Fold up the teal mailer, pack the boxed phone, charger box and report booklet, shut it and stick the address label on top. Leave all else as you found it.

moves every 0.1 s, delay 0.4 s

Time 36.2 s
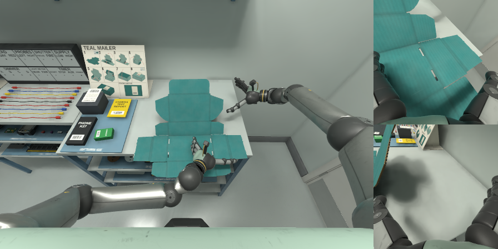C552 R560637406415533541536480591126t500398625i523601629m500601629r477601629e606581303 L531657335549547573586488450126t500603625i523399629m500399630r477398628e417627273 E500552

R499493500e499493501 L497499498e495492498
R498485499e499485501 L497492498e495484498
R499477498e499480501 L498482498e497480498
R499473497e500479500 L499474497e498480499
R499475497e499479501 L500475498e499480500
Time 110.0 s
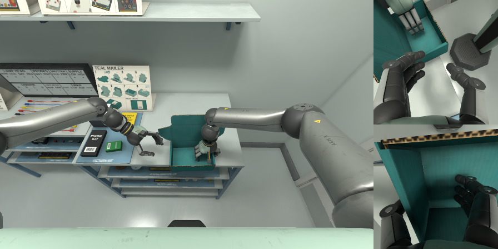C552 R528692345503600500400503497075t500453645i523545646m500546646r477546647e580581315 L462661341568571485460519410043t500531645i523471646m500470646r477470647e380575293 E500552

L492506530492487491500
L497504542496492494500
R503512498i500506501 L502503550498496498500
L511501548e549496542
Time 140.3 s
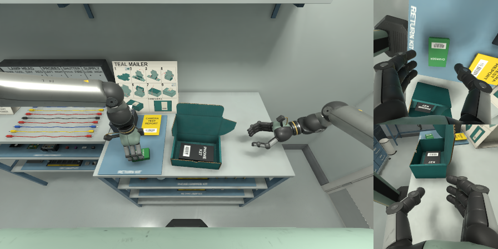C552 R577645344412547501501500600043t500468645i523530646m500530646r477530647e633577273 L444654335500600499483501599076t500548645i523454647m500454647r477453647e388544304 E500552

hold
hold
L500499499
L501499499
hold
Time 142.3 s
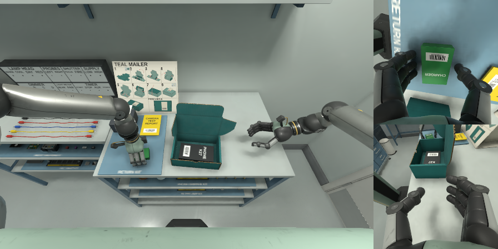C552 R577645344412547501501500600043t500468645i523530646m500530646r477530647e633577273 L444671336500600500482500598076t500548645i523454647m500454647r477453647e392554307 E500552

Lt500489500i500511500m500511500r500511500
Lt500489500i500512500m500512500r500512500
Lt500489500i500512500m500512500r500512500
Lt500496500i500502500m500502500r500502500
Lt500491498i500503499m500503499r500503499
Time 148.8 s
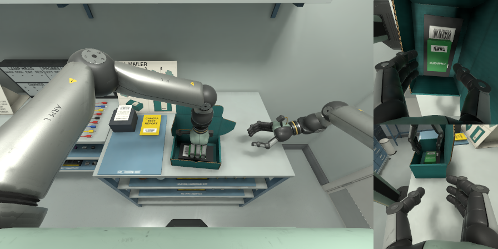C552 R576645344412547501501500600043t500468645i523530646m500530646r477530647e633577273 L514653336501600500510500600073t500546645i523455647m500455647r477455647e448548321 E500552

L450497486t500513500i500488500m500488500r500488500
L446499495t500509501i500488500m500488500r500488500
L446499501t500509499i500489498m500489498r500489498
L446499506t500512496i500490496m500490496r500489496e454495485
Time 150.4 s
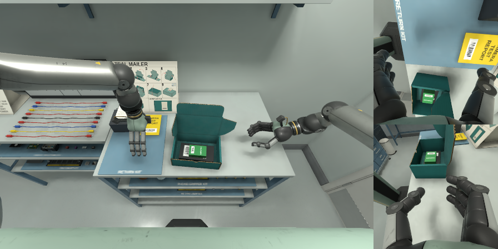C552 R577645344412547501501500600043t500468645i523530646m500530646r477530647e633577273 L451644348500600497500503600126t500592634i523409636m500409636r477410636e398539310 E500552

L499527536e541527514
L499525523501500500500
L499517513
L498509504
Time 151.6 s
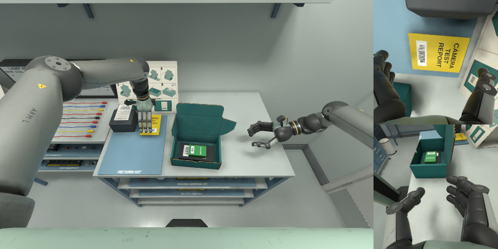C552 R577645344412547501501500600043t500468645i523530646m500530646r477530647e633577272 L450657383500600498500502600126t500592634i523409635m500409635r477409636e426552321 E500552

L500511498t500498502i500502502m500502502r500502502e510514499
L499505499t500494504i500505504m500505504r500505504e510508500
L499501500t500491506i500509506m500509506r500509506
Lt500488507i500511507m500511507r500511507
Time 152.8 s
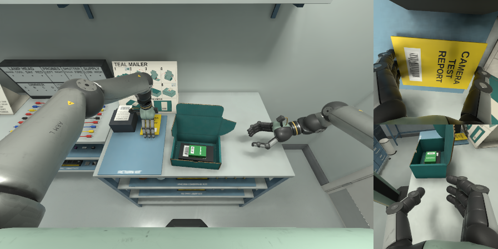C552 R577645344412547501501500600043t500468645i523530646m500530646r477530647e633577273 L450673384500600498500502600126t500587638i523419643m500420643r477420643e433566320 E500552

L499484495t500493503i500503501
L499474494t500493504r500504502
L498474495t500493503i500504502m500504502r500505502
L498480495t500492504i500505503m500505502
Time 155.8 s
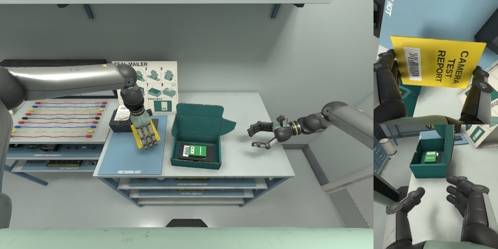C552 R577645344412547501501500600043t500468645i523530646m500530646r477530647e633577273 L451650353501600498452502587126t500583640i523420643m500420643r477421643e398550310 E500552

L507499477500483500500
L508500477500483500500
L511498480500483500500
L515499484500483500500e508501505
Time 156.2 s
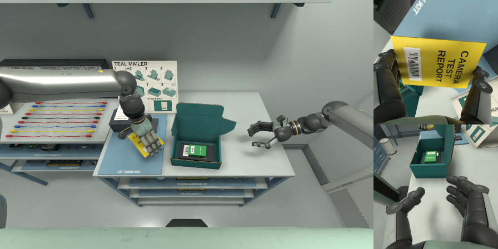C552 R577645344412547501501500600043t500468645i523530646m500530646r477530647e633577273 L454650342502600498430502571126t500583640i523420643m500420643r477421643e395549309 E500552

Re499501502 L519500488500482499500e514495508
L521499490500482500500e516496510
L523499491500483500500e518498511
L524500491500484500500
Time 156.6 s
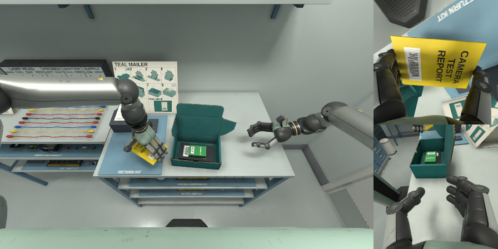C552 R577645344412547501501500600043t500468645i523530646m500530646r477530647e633577273 L459650333502600499414502550126t500583640i523420643m500420643r477421643e394551308 E500552

L528499492500486500500
L533499493500490500500
Re499501503 L539499495500494499500e538494514
L542499495e543491513
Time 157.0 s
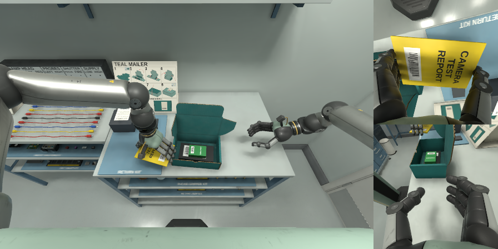C552 R577645344412547501501500600043t500468645i523530646m500530646r477530647e633577273 L468650329502600499403502526126t500583640i523420643m500420643r477421643e401550312 E500552

L544499496e544497511
L544500498
L542500502
L539500508
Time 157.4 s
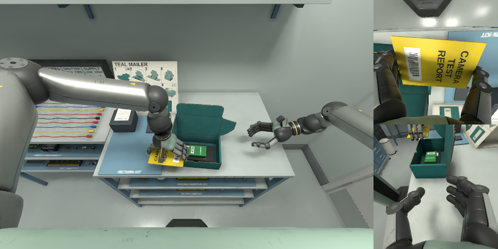C552 R577645344412547501501500600043t500468645i523530646m500530646r477530647e633577273 L483650326503600499400503510126t500583640i523420643m500420643r477421643e414550317 E500552

L533501516501500500500
L522502523
L512503523
L504502518
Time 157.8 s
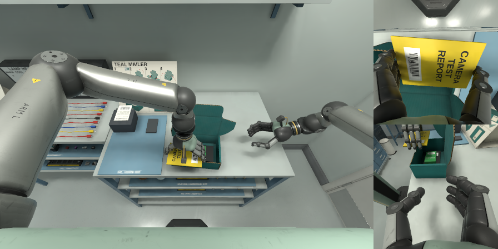C552 R576645344412547501501500600043t500468645i523530646m500530646r477530647e633577273 L502650326503600499400503509126t500583640i523420643m500420643r477421643e432550321 E500552

L500501511
L499499504
L500499500
hold
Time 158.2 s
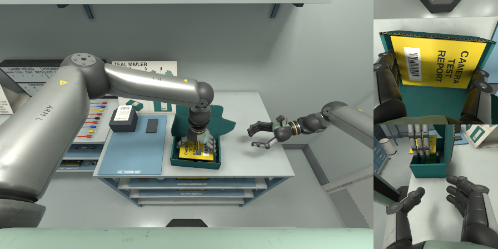C552 R576645344412547501501500600043t500468645i523530646m500530646r477530647e633577273 L513652335502600500400502509126t500583640i523420643m500420643r477421643e444552322 E500552

Lm500508503
hold
hold
L498499500
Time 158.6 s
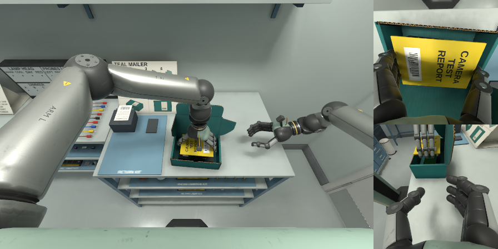C552 R576645344412547501501500600043t500468645i523530646m500530646r477530647e633576273 L514652338503600500400503509126t500583640i523420643m500420643r477421643e445552322 E500552

hold
L499499499
hold
hold
L499508501
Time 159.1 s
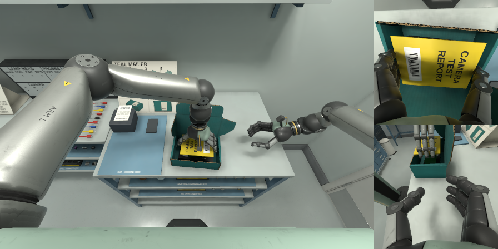C552 R576645344412547501501500600043t500468645i523530646m500530646r477530647e633577273 L514652338503600500400503509126t500583640i523420643m500420643r477421643e445552322 E500552

L499517503
L499520503
L498519501e506509499
L499516500
L499513498
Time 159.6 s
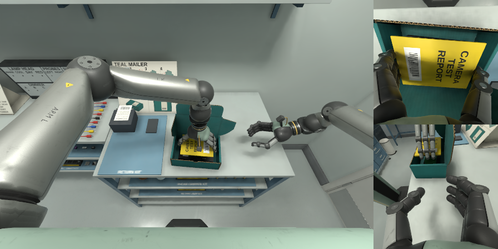C552 R576645344412547501501500600043t500468645i523530646m500530646r477530647e633576273 L514655339503600500400503510126t500583640i523420643m500420643r477421643e445553322 E500552

L499508498
L499505499t500488505i500507503m500506502r500508503
Lt500496502i500502501m500502501r500503501
Lt500501500i500499500m500499500r500499500
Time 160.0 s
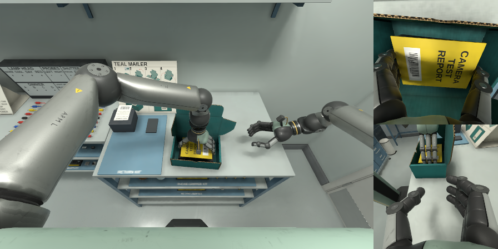C552 R576645344412547501501500600043t500468645i523530646m500530646r477530647e633576272 L514662340502600500400502509126t500583640i523420643m500420643r477421643e448557321 E500552

L498499499t500501500m500499500
Lt500500499i500499499m500499499r500499499
Lt500500499m500499499r500499499
Lt500502498i500497498m500497498r500497498
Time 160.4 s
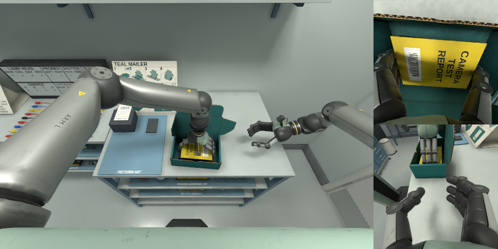C552 R576645344412547501501500600043t500468645i523530646m500530646r477530647e633576272 L514665340503600500400503509126t500584640i523420643m500420643r477420643e448559321 E500552

Lt500505496i500495496m500496497r500495496
Lt500504497i500496497m500496497r500496497
Lt500503499i500497498m500496498r500497498
Lt500501500i500498499m500497498r500498499
Lr500498499
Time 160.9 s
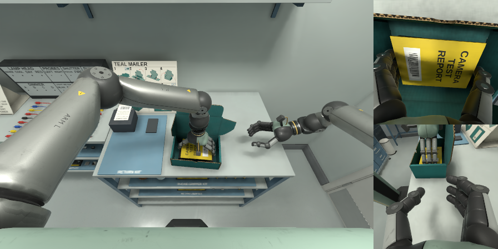C552 R576645344412547501501500600043t500468645i523530646m500530646r477530647e633576272 L514665340503600500400503509126t500585638i523418642m500418642r477418642e448559321 E500552

hold
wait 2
L498482495
L497465490
L491462480
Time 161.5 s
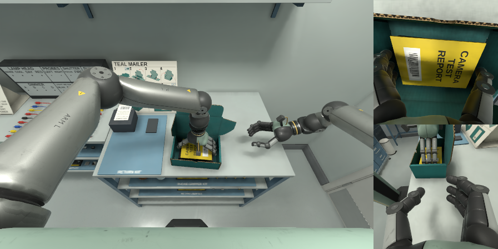C552 R576645344412547501501500600043t500468645i523530646m500530646r477530647e633576272 L514665340503600500400503509126t500589636i523413639m500413638r477413638e448559321 E500552

L482468469
L469478469499500497500e458488499
L457487474499500493500e440493494
L445494485498500490500e422499486
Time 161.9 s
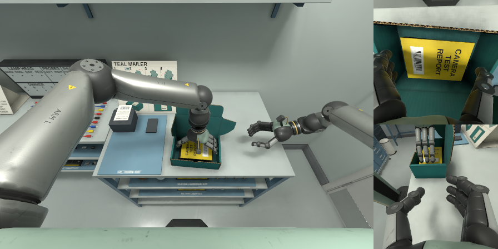C552 R576645344412547501501500600043t500468645i523530646m500530646r477530647e633576272 L513655337503600500400503509126t500589636i523413639m500412638r477413638e445555321 E500552

L439497495497499488500t500502499i500497498m500498499r500498499e414505475
L441499501496496486500t500503497i500496497m500497497r500496497e415510465
L448500503494492484500e424512458
L456502505492486483500t500502498m500498498e437512455
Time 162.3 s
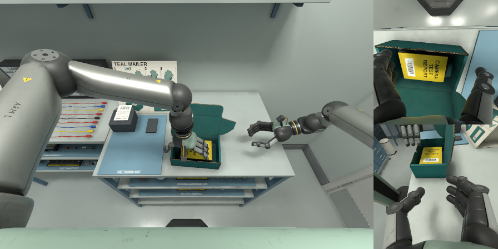C552 R576645344412547501501500600043t500468645i523530646m500530646r477530647e633576273 L498647325510600500401510510126t500589636i523413639m500412638r477413638e426549321 E500552

R497499499500501500500 L460504506490482483500
R482499504500504500500 L462505508488480483500
R469498512500507500500 L464505508487480483500
R476498529500506500500 L472506508486480484500
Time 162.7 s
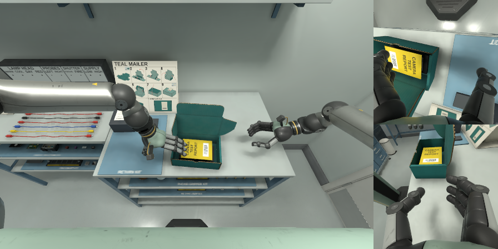C552 R577645344412547501501500600043t500468645i523530646m500530646r477530647e634576273 L475646327532595495405532499126t500591634i523410636m500410636r477410636e391552306 E500552

R489499545 L481508509484482486500
R491500549 L492510511481484488500
R487500543 L499510513479484489500
R484500527 L503510511478484489500
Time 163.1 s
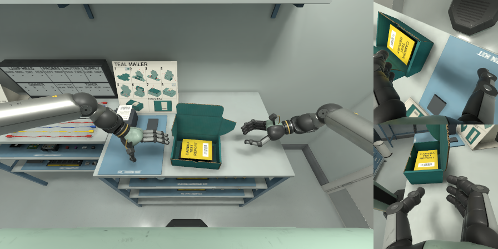C552 R569645348412547507508500600044t500468645i523530646m500530646r477530647e634579271 L460649331556582492421551465126t500592634i523409636m500409635r477409635e372558287 E500552

R485498511 L503510508478485489500
R491498502501501499500 L503510507479486490500
L505510508478485490500
R500499498 L514512508478485490500
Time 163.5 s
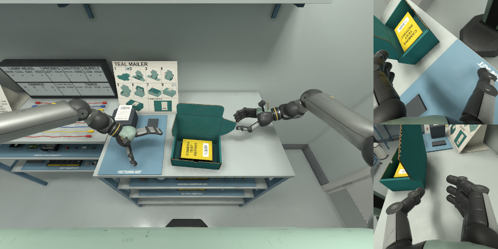C552 R564645367412546508509500600044t500468645i523530646m500530646r477530647e621581288 L457653335573567486443548433126t500592634i523409636m500409635r477409635e371565284 E500552

L523514508479485490500
L531514506480486490500
L535513503482487490500
L534511500488491492500e517527500
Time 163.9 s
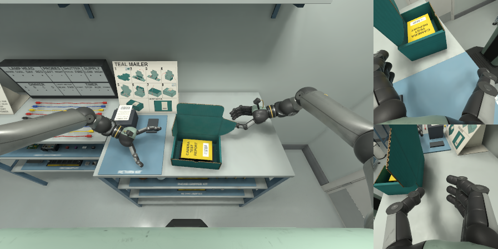C552 R561645370412547509509500600044t500468645i523530646m500530646r477530647e618581292 L460657340586549484467528410126t500592634i523409636m500409635r477409635e375575287 E500552

L530509498494495495500
L528507497498498496500
L524506497500500496500
L517504498501500497500
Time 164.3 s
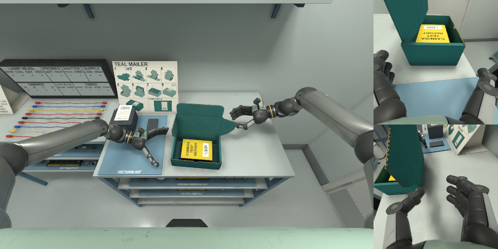C552 R561645369412547509510500600044t500468645i523530646m500530646r477530647e618581291 L473663342594531489488503401126t500592634i523409636m500409635r477409635e383589287 E500552

L511502498i500502501m500500501r500501501
L505501498t500496503i500505504m500504503r500505504
Lt500493506i500509506m500508506r500508506
Lt500490508i500511508m500511508r500511508
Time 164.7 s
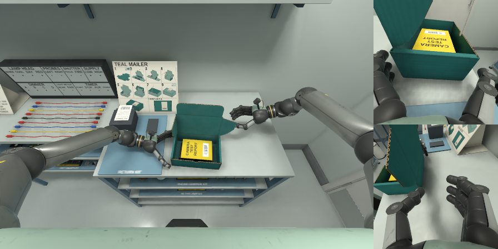C552 R561645369412547509510500600044t500468645i523530646m500530646r477530647e618581291 L485666342596525490490500400126t500592634i523409636m500409635r477409635e389596288 E500552

Lt500489508i500500499m500512508r500512508
L500499498t500490506i500498498m500512506r500512506
Lt500493503i500503501m500501500r500501500
Lt500489505i500506504m500503501r500502500
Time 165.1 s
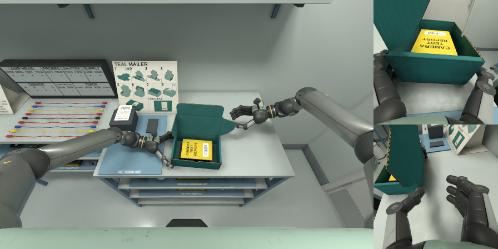C552 R561645369412547509510500600044t500468645i523530646m500530646r477530647e618581291 L487667342596525491490500400126t500589637i523414639m500413639r477414639e390598288 E500552

Lt500485507i500510506m500506502r500505502
Lt500485506i500508504m500508503r500508503
Lm500508503
hold
